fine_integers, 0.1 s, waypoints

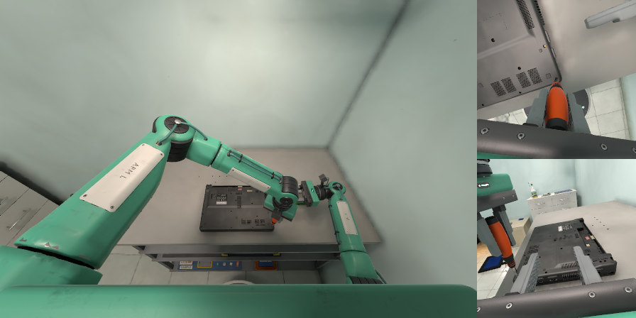R 526 -229 119, 0 99 -12, 100 1 0, 50. L 417 -155 119, 0 0 -100, -50 -87 0, 26. Base. Head 0 46. Camera 135 -2 762, 69 0 -72, 0 -100 0
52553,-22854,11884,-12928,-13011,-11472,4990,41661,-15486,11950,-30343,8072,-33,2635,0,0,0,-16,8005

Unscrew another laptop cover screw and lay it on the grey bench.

52606,-22836,11814,-12936,-13001,-11461,4990,41668,-15429,11465,-31395,-314,3,0,-13,-16,1,86,7998
